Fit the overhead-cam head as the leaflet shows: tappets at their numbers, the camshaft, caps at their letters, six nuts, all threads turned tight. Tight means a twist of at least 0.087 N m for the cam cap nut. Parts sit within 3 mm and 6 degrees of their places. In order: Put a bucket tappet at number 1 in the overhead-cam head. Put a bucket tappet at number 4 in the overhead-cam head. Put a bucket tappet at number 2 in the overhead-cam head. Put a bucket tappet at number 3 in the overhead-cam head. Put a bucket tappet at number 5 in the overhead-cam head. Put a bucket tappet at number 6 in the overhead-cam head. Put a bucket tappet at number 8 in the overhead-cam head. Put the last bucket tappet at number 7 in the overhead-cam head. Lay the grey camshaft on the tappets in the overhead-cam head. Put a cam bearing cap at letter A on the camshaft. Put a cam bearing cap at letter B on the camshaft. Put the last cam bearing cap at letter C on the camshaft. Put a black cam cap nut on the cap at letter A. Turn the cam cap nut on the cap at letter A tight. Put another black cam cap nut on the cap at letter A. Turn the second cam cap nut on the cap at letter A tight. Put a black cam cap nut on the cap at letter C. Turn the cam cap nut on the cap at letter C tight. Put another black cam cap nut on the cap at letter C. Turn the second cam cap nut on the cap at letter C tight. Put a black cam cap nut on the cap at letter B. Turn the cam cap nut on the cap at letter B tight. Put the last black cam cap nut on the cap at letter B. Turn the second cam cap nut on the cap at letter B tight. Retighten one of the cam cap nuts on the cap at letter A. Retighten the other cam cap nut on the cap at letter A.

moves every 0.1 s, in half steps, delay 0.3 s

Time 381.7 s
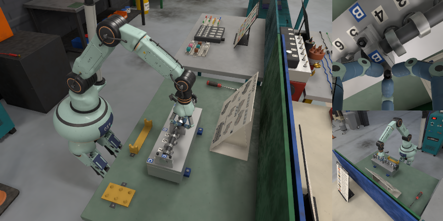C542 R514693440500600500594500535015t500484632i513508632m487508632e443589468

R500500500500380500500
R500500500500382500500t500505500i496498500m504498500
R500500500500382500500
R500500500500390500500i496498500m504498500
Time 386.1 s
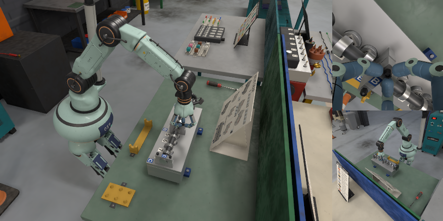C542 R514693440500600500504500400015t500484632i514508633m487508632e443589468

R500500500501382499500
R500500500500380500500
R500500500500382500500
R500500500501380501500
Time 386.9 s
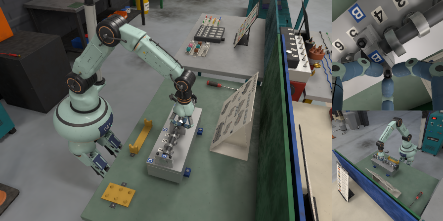C542 R514693441500600501597499524015t500484632i514508633m487508632e443589468

R500500500500382500500
R500500500500382500500t500505500i496497500m504498500
R500500500500380500500
R500500500500390500500t500505500i496497500m504498500
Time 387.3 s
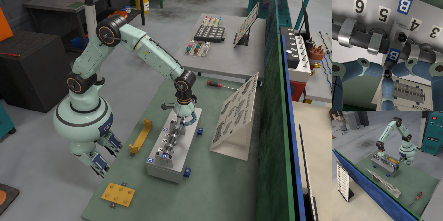C542 R514693440500600501542499591015t500484632i514508633m487508632e443589468

R500500500500430500500t500499500i495498500m499500500
Rt500501499i498499499m502499499
Rt500504497i495497496m506497496
Rt500506496i494496494m509495494
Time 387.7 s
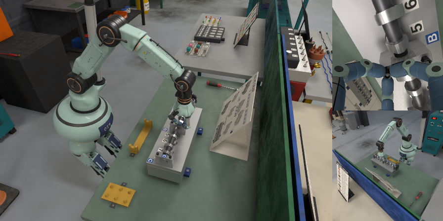C542 R514693440500600500458500591008t500488633i511506633m489506633e443589468

R500500500500508500500
R500498500500548500500t500505497i493496495m507496495
R500498500500594500500
R500498500500614500500
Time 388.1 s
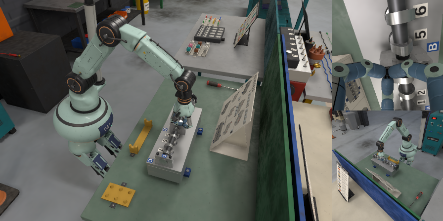C542 R514693440500600500449500586006t500489632i509505632m491505632e443589468

R500498500500618500500t500506496i492496494m508495494
R500498500500620500500t500507496i491495493m509494493
R500498500500618500500m510494493
R500498500500618500500
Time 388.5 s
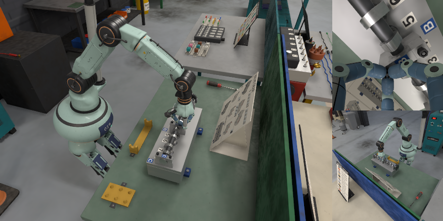C542 R514693441500600501514499599005t500489632i509505632m491506632e443589468

R499498499500618500500
R499498499500618500500
R499498499500620500500
R500498500500620500500
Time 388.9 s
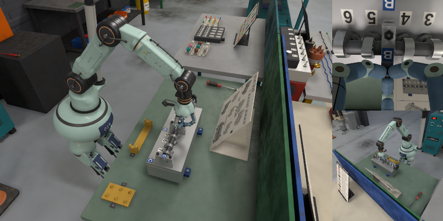C542 R514693441501600501586499552005t500489632i509505632m491506632e443589468

R500498500500620500500
R497498500500620500500
R497498500500618500500
R497498500500620500500
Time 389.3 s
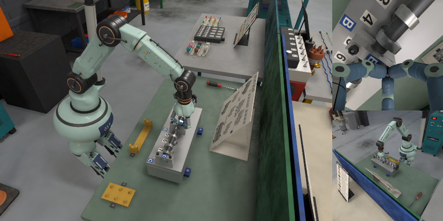C542 R514693441501600500594499465005t500489632i509505632m491506632e443589468

R497498500500618500500
R499498501500618500500
R499498501500618500500
R499498501500620500500
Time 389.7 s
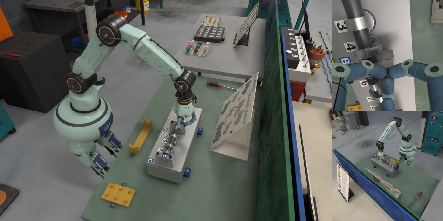C542 R514693440501600500532500405005t500489632i509505632m491506632e443589468

R499498501500620500500
R499498501500618500500
R499498501500618500500t500505496i492495494m507495494
R499498501500618500500t500502499i497498498m502498498
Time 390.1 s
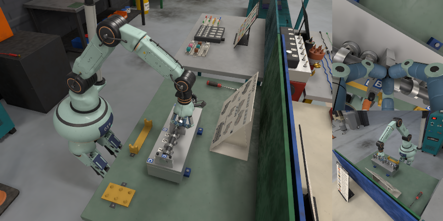C542 R514693440501600500446501416005t500489632i509505632m491506632e443589468

R499498501500612500500t500499500i501501500m499501500
R500498500500570500500t500497500i503502500m497502500
R500500500500516500500t500496500i503502500m497502500
R500500500500454500500m497501500
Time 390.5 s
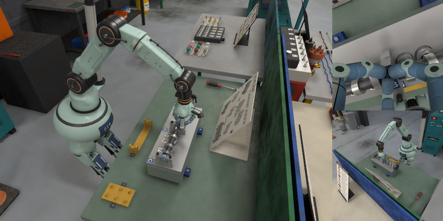C542 R514693440501600501401501487006t500489632i510505632m491506633e443589468

R500500500500406500500i502501500
R500500500500384500500i501501500
R500500500500380500500m499500500
R500500500500380500500
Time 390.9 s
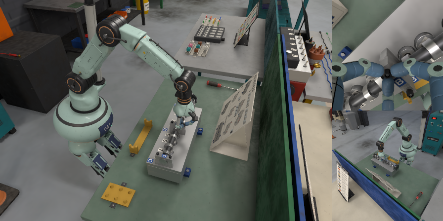C542 R514693441501600501401501483014t500485633i513507633m488508633e443589468

R500500500500382500500
R500500500500384500500
R500500500500382500500
R500500500500380500500
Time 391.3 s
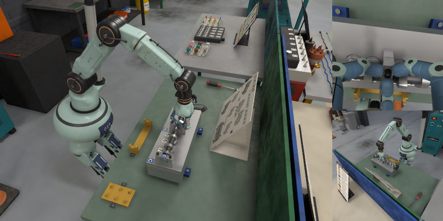C542 R514693441500600500451501413015t500484633i514507633m487508633e443589468

R500500500500380500500
R500500500500382500500
R500500500501380501500
R500500500501382501500
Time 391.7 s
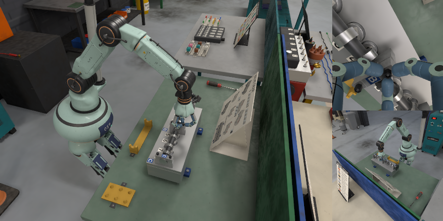C542 R514693440501600500537500407015t500484633i514507633m486508633e443589468

R500500500500382500500
R500500500501384499500
R500500500500382500500
R500500500500382500500
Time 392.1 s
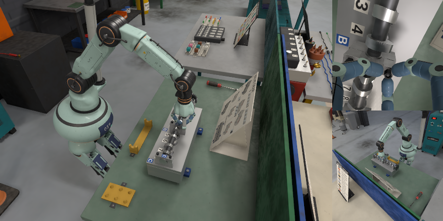C542 R514693441500600500595500470015t500484633i514507633m486508633e443589468

R500500500500382500500
R500500500500382500500
R500500500500380500500
R500500500500380500500
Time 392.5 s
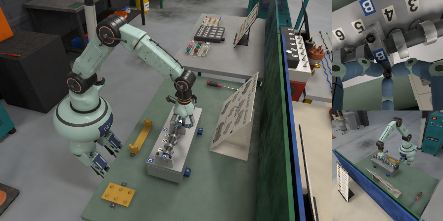C542 R514693441501600501584499555015t500484633i514507633m486508633e443589468

R500500500500380500500t500505500i496498500m505497500
R500500500500382500500
R500500500500390500500t500505500i496498500
R500500500500430500500t500499500i495497500m500500499
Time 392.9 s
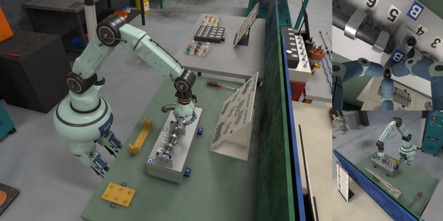C542 R514693441500600501510499600015t500484633i513507633m487508633e443589468

R499500501500482500500t500502497i496498497m505498496
R500500500500546500500t500505496i493496494m509496494
R500500500500596500500t500507496
R500498500500614500500m508495495
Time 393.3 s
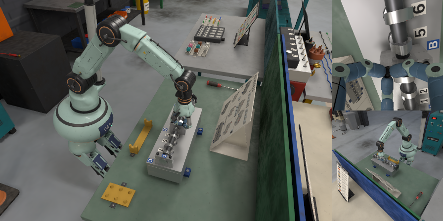C542 R514693440500600500449500586008t500488633i510506633m489506634e443589468

R499498499500618500500t500506496i493496494m508495494
R499498499500620500500t500507495i492495493m509494492
R500498500499620501500m510493492
R500498500499620501500
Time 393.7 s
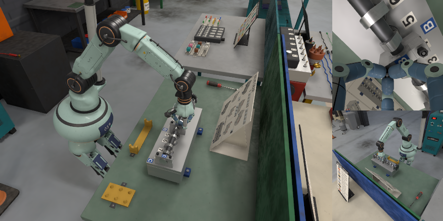C542 R514693441501600501514499599005t500489632i509505632m491505632e443589468

R499498499500620500500
R499498499500618500500
R497498500500618500500
R497498500500618500500
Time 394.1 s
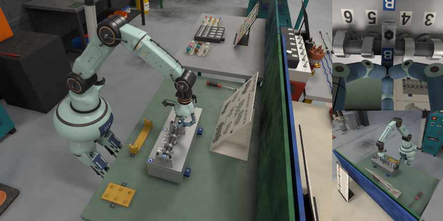C542 R514693441500600500586500550005t500489632i509505632m491505632e443589468

R497498500500618500500
R497498500500620500500
R499498501500620500500
R499498501500620500500
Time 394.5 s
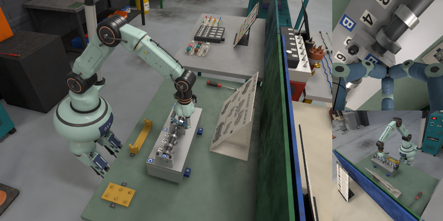C542 R514693440500600500594500466005t500489632i509506632m491505632e443589468

R499498501500618500500
R499498501500620500500
R499498501500620500500
R499498501500616500500
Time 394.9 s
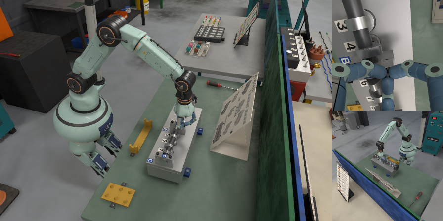C542 R514693440500600501532500405005t500489632i509506632m491505632e443589468

R499498501500618500500
R499498501499620501500
R499498501499618501500t500505497i493495495m507495495
R500498500500618500500t500502499i497498498m502498498
